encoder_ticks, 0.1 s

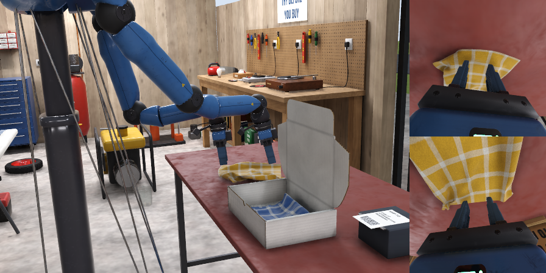R joints -22 35 51 -9 -77 44, 643 -27 58, 21 -8 -97, 35 94 0, 41. L joints -25 7 94 -1 -95 4, 468 39 57, 11 -4 -99, 35 94 1, 41. Torso joints 725. Base. Camera -19 -1519 527, 25 94 -22, 96 -27 -5
1799,2450,2627,1945,1177,2548,41,1763,2128,3121,2038,971,2097,41,725,0,0,2048

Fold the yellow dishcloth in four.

1791,2469,2517,1911,1285,2582,41,1767,2133,3048,2038,1045,2095,41,725,0,0,2048
